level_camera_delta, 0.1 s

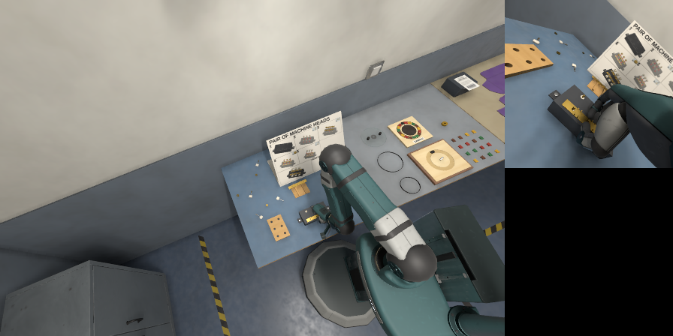R 172 1174 353, -7 100 4, -44 -7 90, 5, tips 18 32 107, 18 58 108, 6 45 63. Base. Camera 1205, -12 87 49, 99 13 0

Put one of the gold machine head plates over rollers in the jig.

R500500500500500500495t499504498i501496498m500500500 B500500500
